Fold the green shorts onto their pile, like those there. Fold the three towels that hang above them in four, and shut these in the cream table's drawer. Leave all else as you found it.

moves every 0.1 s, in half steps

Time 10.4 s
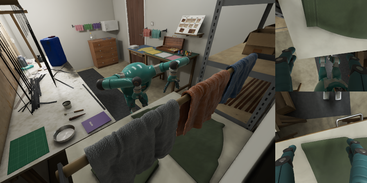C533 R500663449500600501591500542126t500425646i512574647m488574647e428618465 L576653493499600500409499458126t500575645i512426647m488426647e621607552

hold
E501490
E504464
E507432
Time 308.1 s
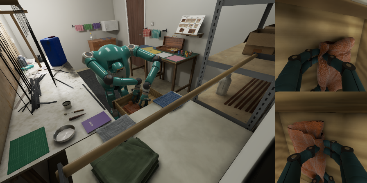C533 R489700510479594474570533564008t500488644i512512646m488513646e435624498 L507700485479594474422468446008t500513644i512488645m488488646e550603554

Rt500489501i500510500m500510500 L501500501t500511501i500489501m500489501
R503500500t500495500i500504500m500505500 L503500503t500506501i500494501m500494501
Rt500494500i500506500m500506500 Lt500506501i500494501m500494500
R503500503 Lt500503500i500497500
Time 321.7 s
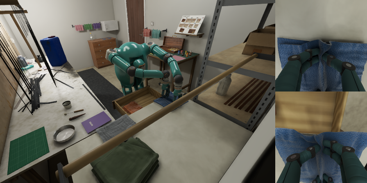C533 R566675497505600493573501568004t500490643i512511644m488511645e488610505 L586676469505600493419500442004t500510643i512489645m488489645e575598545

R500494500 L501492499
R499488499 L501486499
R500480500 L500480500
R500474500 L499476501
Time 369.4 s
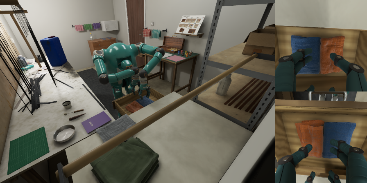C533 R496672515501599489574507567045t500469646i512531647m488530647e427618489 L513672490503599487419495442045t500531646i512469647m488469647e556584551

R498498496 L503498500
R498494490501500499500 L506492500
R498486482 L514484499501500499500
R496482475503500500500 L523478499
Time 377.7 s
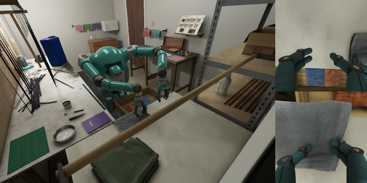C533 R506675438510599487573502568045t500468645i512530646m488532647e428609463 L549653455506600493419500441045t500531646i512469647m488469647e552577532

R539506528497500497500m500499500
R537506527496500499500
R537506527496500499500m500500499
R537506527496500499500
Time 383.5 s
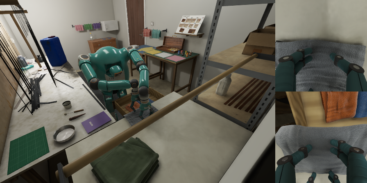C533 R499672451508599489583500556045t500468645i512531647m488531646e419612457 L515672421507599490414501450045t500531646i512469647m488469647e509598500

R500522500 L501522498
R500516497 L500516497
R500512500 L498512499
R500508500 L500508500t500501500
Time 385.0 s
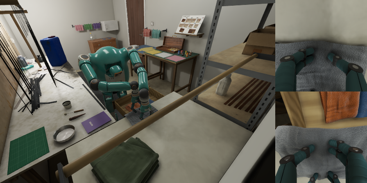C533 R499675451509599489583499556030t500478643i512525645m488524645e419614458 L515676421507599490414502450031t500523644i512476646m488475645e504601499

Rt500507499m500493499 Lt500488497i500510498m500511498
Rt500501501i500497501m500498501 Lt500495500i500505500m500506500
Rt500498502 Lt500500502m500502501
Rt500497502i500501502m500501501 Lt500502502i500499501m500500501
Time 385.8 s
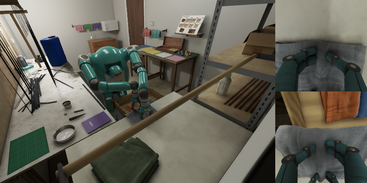C533 R499675451509599489583499556027t500477645i512520645m488522646e419614458 L515676421507599490414501450027t500522645i512478646m488479645e504601499

Rt500494501i500507502m500505501 Lt500507501i500494501m500493502
Rt500499501i500503502m500501501 Lt500499500i500501500m500499500
Rt500503500i500501501m500498500 Lt500492498i500506499m500504499
Rt500509498i500496500m500493499 Lt500485496i500511498m500509498
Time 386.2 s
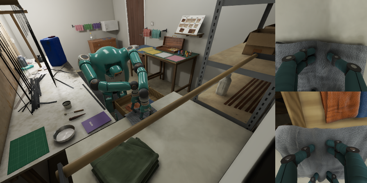C533 R499675451509599489583499556028t500476645i512521645m488523646e419614458 L515676421507599490414501450025t500521644i512478646m488479645e504601499

Rt500514495i500492498m500489497 Lt500482494i500514496m500513497
Rt500519493i500487496m500485495 Lt500483493i500514495m500514496
Rt500513495i500489497m500489496 Lt500491497i500509498m500509498
Rt500511496i500490498m500491497 Lt500495499i500506499m500507499
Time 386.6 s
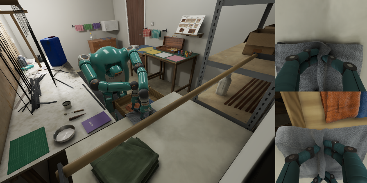C533 R499676451509599489583499556007t500489641i512513643m488513644e419614458 L515676421507599490414501450007t500510641i512487644m488485644e504601499

Rt500507498i500493499m500493498 Lt500498501i500504500m500505500
Rt500511496i500491497m500489497 Lt500493498i500507498m500509498
Rt500510496i500491497
Rt500514494i500488496m500486495 Lt500487495i500512496m500513496
Rt500514493i500487495m500485494
Rt500515493 Lt500485493i500514494m500515494
Ri500487495m500485494 Lt500484492i500516493m500516493
Lm500517493
Rt500515493
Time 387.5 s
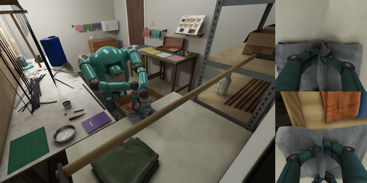C533 R499676451509599489583499556003t500491642i512511644m488512646e419614458 L515676421507599490413502450003t500508642i512488645m488487645e504601499

hold
Ri500487495m500484494
hold
hold
Rt500516492i500486495m500484493
hold
hold
Ri500486494
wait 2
R498504499 L500502500
R498502499 L500500500
R497496500 L500496500
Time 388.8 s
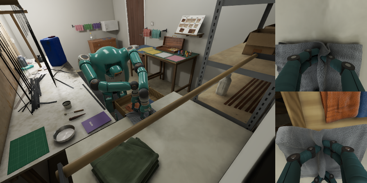C533 R499675451508599489583499556003t500491642i512510645m488512646e419614458 L515676421507599490413501450003t500508642i512488645m488487646e505601499

R499488502t500516492m500483493 L500488500
R500482500 L502480501
R500476500500498500500 L502476501
R499474502t500516492i500485494 L502474501
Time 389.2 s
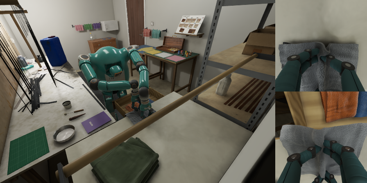C533 R499672450508599489583499556002t500492642i512510645m488512646e419612457 L515672421507599490413501450003t500507642i512488645m488487646e509598500

R499472502m500483492 L500474500500498500500
R499472502 L502472501
R499470502 L500470503
R500470503499498502500t500517492 L502470501
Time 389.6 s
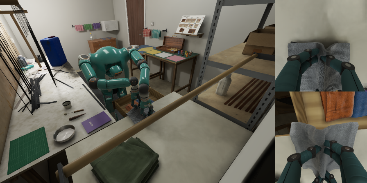C533 R498665451508599489583499556002t500492642i512510645m488512646e418609456 L515665421508599490414502449003t500507642i512488645m488487646e513593501

R500468503 L502470501500498503500
R499468502502496501500i500484493 L502468504500496503500
R499466502502496501500t500517491m500482491 L503466503500496500500
R500466503502494501500 L503466503500496500500
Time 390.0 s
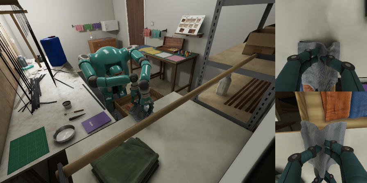C533 R498658451508599489581500559002t500492642i512510646m488512646e419605455 L516658422507599490415501448003t500507642i512488645m488487646e515588501

R500466503502494501500 L503466505502494501500
R499464502500494500500 L505462507502494501500i500516493
R497462503499494502500 L505462507502494501500
R499462504500494503500 L505462507t500485492
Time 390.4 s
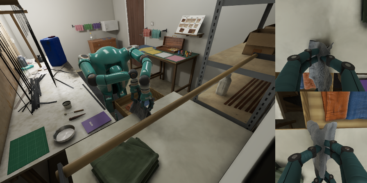C533 R498650451508599489578500562002t500492642i512510646m488512646e419601454 L516650423507599491417501444003t500507642i512488645m488487646e518584503

R500462503502494501500 L506462505500496503500
R500466503 L508468507
R500474503500496500500 L505474507500496500500
R499482502 L503482503
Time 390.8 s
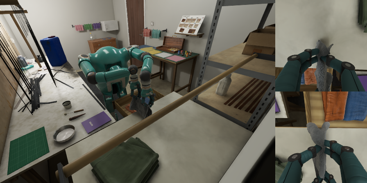C533 R498643452508599490576501565001t500493642i512510646m488512646e420597454 L518643424506599491418500442003t500507642i512488645m488487646e520579504

R499488502 L502490501
R499496502502500501500 L500496500
hold
hold
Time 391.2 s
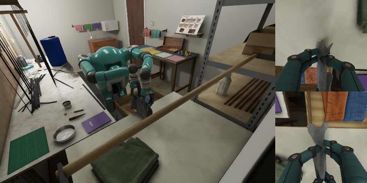C533 R498641452507599490576501565001t500493642i512510646m488512646e420596454 L518641425506599491419500442003t500507642i512488645m488487646e521578504

R500500500
hold
hold
hold
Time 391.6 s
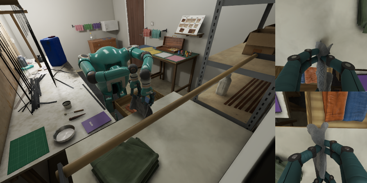C533 R498641452507599490576501565001t500493642i512510646m488512646e420596454 L518641425506599491419500442003t500507642i512488645m488487646e520578504

hold
hold
hold
hold
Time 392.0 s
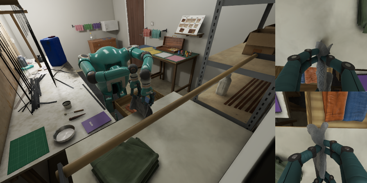C533 R498641452507599490576501565001t500493642i512510646m488512646e420596454 L518641425506599491419500442003t500507642i512488645m488487646e520578504

hold
hold
hold
hold
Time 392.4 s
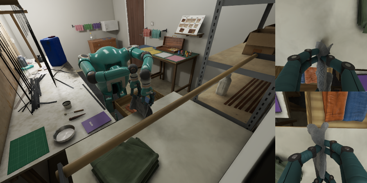C533 R498641452507599490576501565001t500493642i512510646m488512646e420596454 L518641425506599491419500442003t500507642i512488645m488487646e520578504

hold
hold
hold
hold
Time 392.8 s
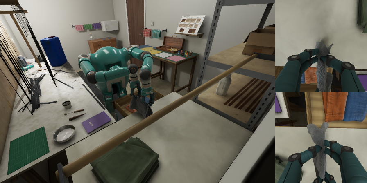C533 R498641452507599490576501565001t500493642i512510646m488512646e420596454 L518641425506599491419500442003t500507642i512488645m488487646e520578504

hold
hold
hold
hold
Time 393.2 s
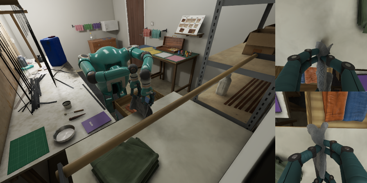C533 R498641452507599490576501565001t500493642i512510646m488512646e420596454 L518641425506599491419500442003t500507642i512488645m488487646e520578504

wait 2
B499502500
B497506501
B494512501
B491517501
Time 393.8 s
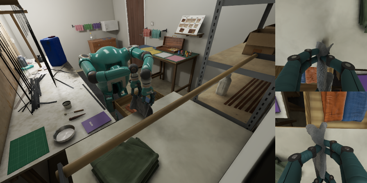C533 R500641454507599491576500565001t500493642i512510646m488512646e422596456 L519641427507599492419500442003t500507642i512488645m488487646e522578506

B488522502
B485527503
L502500501 B484531503
B482533503
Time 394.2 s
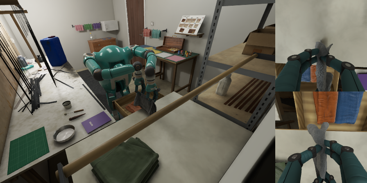C533 R508641465508599491575501566001t500493642i512510646m488512646e430596466 L527641438507599491419500441003t500507642i512488645m488487646e530578518

B481535503
B481536503
B481536503
B482534503
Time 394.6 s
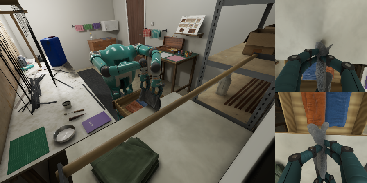C533 R519641480507599491575501567001t500493642i512510646m488512646e440596481 L539641453507599491420500440003t500507642i512488645m488487646e540578533

B483533503
B484530502
B486526502
B488522502
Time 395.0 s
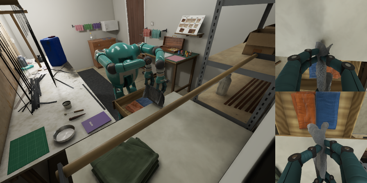C533 R528641493507599491574501567001t500493642i512510646m488512646e450596493 L548641466506599491420500440003t500507642i512488645m488487646e549578546

B491517502
B494511501
B497506500
hold
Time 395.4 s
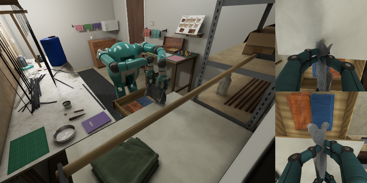C533 R532641499507599491574501567001t500493642i512510646m488512646e453596498 L552641472507599491420500439003t500507642i512488645m488487646e552578551

hold
hold
hold
hold
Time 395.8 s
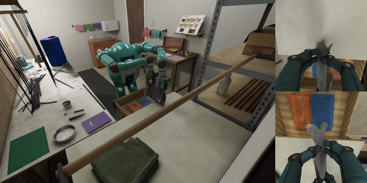C533 R531641498508599491574501567001t500493642i512510646m488512646e453596498 L552641472507599492420500439003t500507642i512488645m488487646e552578551

hold
hold
hold
R500500500
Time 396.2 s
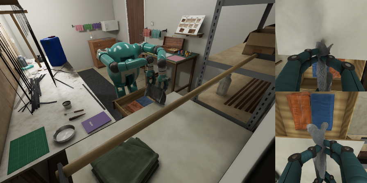C533 R531641499508599491574501567001t500493642i512510646m488512646e453596498 L552641472507599492420500439003t500507642i512488645m488487646e552578551

hold
hold
R493500505 L493500505
R483500509 L483500509
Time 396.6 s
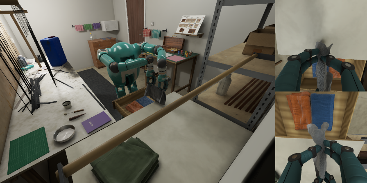C533 R531641499508599491574501567001t500493642i512510646m488512646e453596498 L551641472507599492420500439003t500507642i512488645m488487646e553578552

R468500514 L469500513
R456500522 L456500519
R442500528 L440500527500502500500
R433500531 L431500531
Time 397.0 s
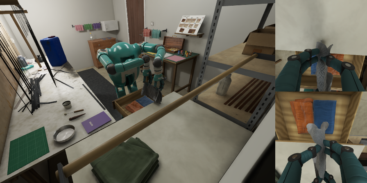C533 R522641503508599491574501567001t500493642i512510646m488512646e445598494 L542641476507599491420500440003t500507642i512488645m488487646e556576554

R432502533501500501500 L429502530
R433502531e450500481 L430504529500500500500
R439502525e452484481 L435504524
R441502520500498503500e455488484 L440502518497502500500
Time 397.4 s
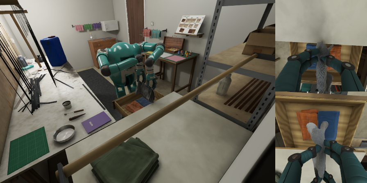C533 R507642510507599491574501567001t500493642i512510646m488512646e434598490 L527642482507599491420500440003t500507642i512488645m488487646e556573554

R447504516e461500489 L447504514
R452506511 L452506511
R459510506500500503500 L456510506
R462518503 L460518502500500503500
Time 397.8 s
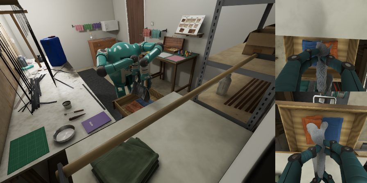C533 R497643512506599491573502568001t500493642i512510646m488512646e426599488 L517643485507599490419500441003t500507642i512488645m488487646e553573552

R465530503499500504500 L465528500499502504500
R467540500 L467540500497500503500
R472550498499500504500 L472550498497500503500
R474554498497500503500 L474554495497500503500
